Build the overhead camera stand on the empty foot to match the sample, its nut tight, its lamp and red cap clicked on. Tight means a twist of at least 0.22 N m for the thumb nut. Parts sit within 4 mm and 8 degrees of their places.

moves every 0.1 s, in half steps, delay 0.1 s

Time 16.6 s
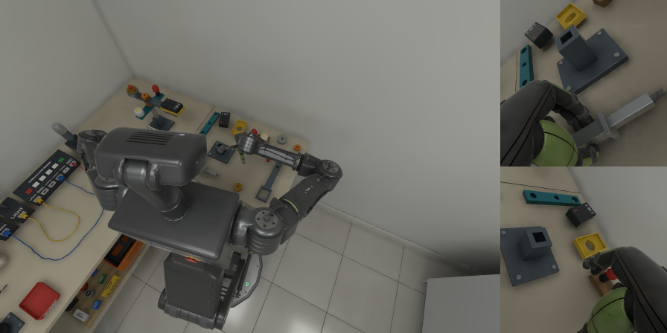C561 R485723398500600500477500597096t515488623i523606624m506606625r490540566l479539560e561676343 L433751392504600499458501409018t515471624i523437625m506439626r490460566l479461559e349676374

Li500504501
Lt500492498i500502499m500505498
Lt502477493i499508497m500511496r500499498l500500498
Lt504466486i498513494m499516493r500500497
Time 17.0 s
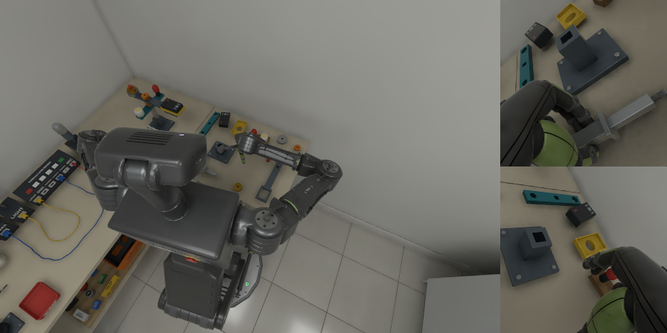C561 R485723398500600500477500597096t515488623i523606624m506606625r490540566l479539560e561676343 L433751392504600499458501409016t515471624i524439626m506439625r490460566l479461559e349676374

Lt504466485i497516493m499516492r500500497l501500497
Lm499517492r500500497
Lr500500497l501499498
Lr500500497l500500498
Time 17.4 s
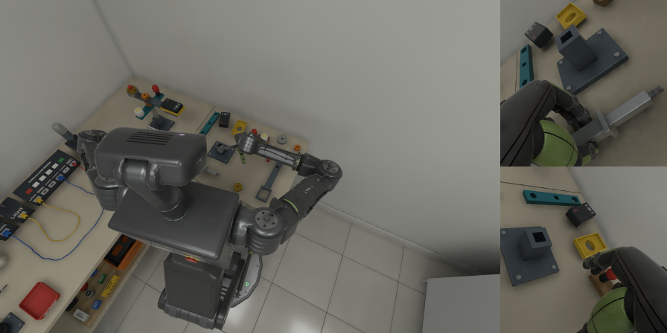C561 R485723398500600500477500597096t515488623i523606624m506606625r490540566l479539560e561676343 L433751392504600499458501409014t516468624i523439625m506440625r490460562l479461556e349676374

L501494498r500500497l500500498
L503476504499500497500
L507452513497502494500i498517493r500499497l500499498
L513432530493502484500
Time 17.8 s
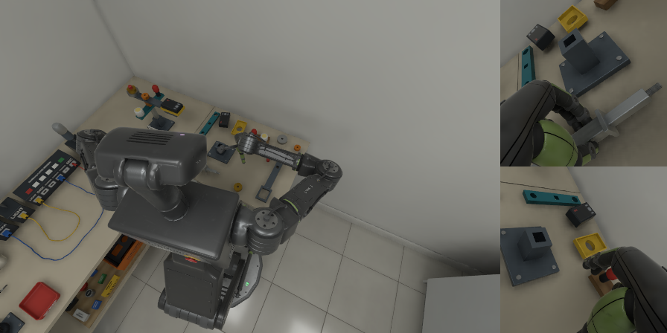C561 R485723398500600500477500597096t515488623i523606624m506606625r490540566l479539560e561676343 L433748393505600498458501409014t516468624i523439625m506440625r490460559l479460553e349675374

L517420547488500473500e474444493
L521416557486500467500r499499499l500499499
L523416561485500466500
L523420561485502466500
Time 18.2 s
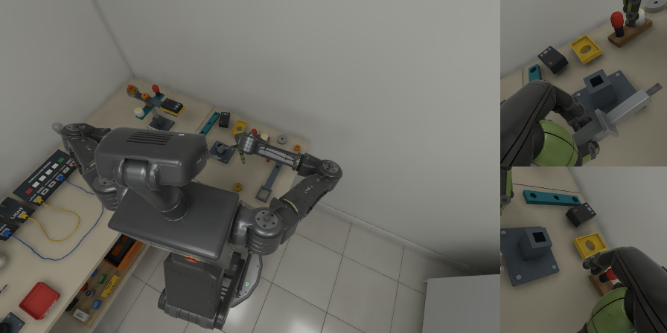C561 R485723398500600500477500597096t515488623i523606624m506606625r490540566l479539560e561676343 L438731403525596489458501409014t516468624i523439625m506440625r490459557l478459552e344665373

L524422559485500466500t503468485r500498499l500499499
L526426551485500466500
L529432542485500466500
L529444530485500466500
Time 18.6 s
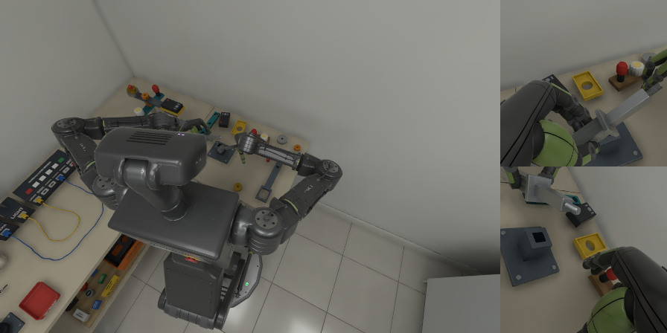C561 R485723398500600500477500597096t515488623i523606624m506606625r490540566l479539560e561676343 L444715415548585479457501410014t516468624i523439625m506440625r490457556l478458551e343658373

L529452521485500466500
L525464512485500466500
L520476505485500466500
L514488499483500465500
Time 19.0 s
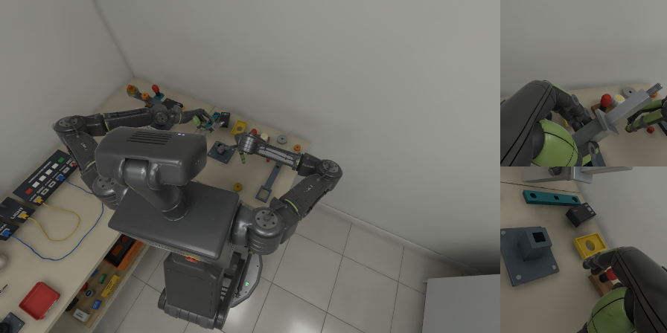C561 R485723398500600500477500597096t515488623i523606624m506606625r490540566l479539560e561676343 L450705419568567470458502409014t516468624i523439625m506440625r490457556l478458551e344658374

L510496494483500465500
L507498492486500464500
L507498492486500464500
L508498493483502465500t502468486
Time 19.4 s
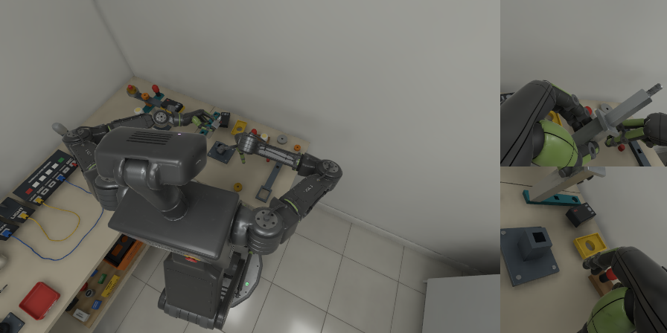C561 R484723398500600500477500597096t515488623i523606624m506606625r490540566l479539560e561676343 L453704419582544463458502409014t516468624i523439625m506440625r490457556l478458551e344670371

L508498493486500464500e518586471
L508498493486500464500e524592465
L508502493485500466500e532592463
L507512495487500470500e538586464
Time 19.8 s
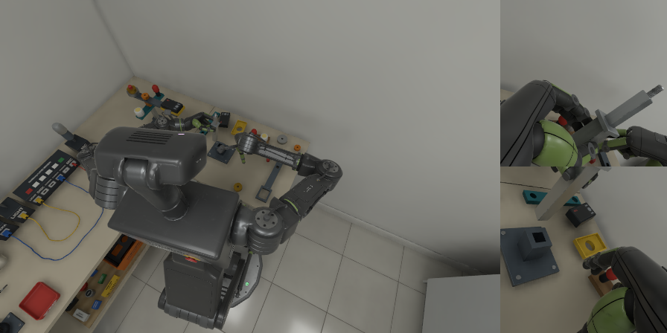C561 R485723398500600500477500597096t515488623i523606624m506606625r490540566l479539560e561676343 L454704418589517459458502409014t515468624i523439625m506440625r490457556l478458551e347688365

L506526494489500475500e540576465
L505528496493500484500e533554475
L502520497e521530487
L501510498e511516492
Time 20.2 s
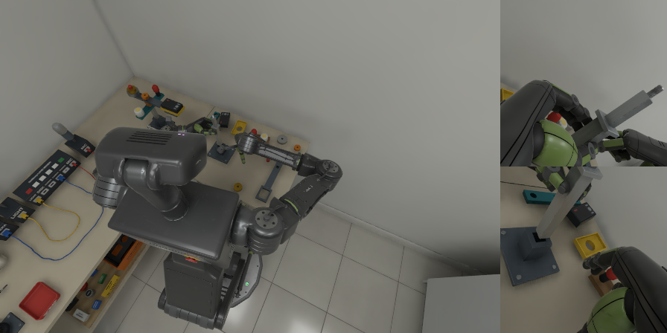C561 R485723398500600500477500597096t515488623i523606624m506606625r490540566l479539560e561676343 L455708417591500458458502409014t515468624i523439625m506440625r490457556l478458551e354704357

L502506497e509510496
hold
hold
hold
L501500498501498503500
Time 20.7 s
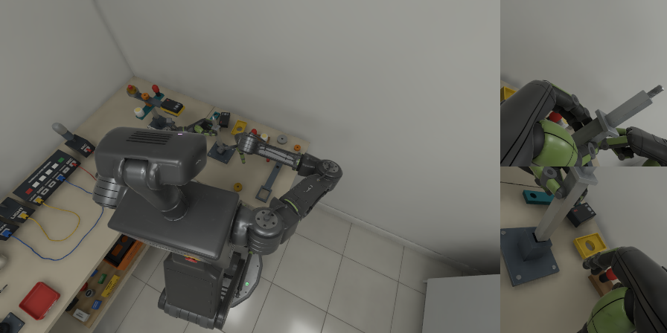C561 R485723398500600500477500597096t515488623i523606624m506606625r490540566l479539560e561676343 L455710417591500458458502409014t515468624i523439625m506440625r490457556l478458551e356706356

L501504498503496504500e500504496
L501502498503498504500e503506495
hold
hold
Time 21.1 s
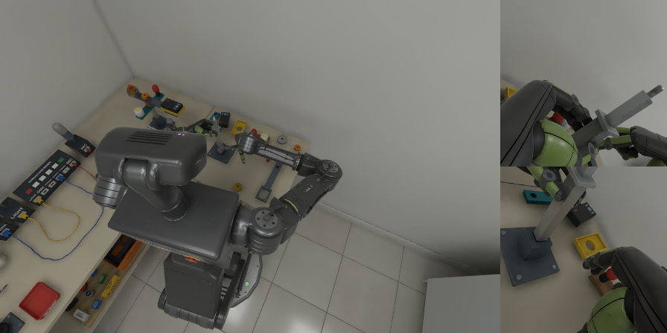C561 R485723398500600500477500597096t515488623i523606624m506606625r490540566l479539560e561676343 L455711417591503459459503409014t515468624i523439625m506440625r490457556l478458551e356706355

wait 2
L500498496
L500502496
L501506498
L501508498
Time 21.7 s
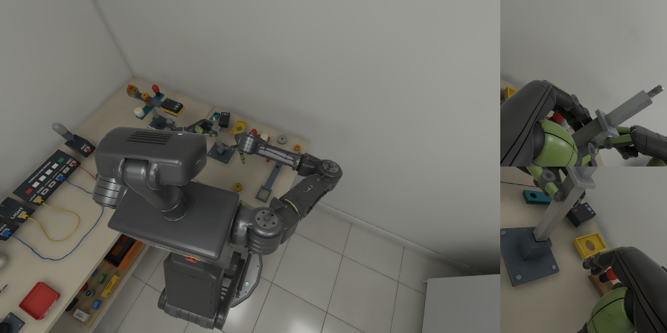C561 R485723398500600500477500597096t515488623i523606624m506606625r490540566l479539560e561676343 L455711417591503459459503409014t515468624i523439625m506440625r490457556l478458551e356707355

L501508498
L501508498
L501508498502498501500
L501508498
